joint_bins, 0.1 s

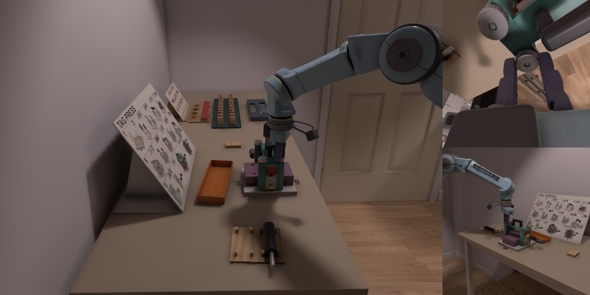R joints 2 57 6 61 -26 74 -47, 723 9 126, -1 1 -100, 50 -87 -1, 24. Torso joints 580. Base. Camera 127 605 529, 76 -51 -41, -57 -82 -3

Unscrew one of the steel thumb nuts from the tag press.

133 128 137 130 120 127 90 1 128 128 128 128
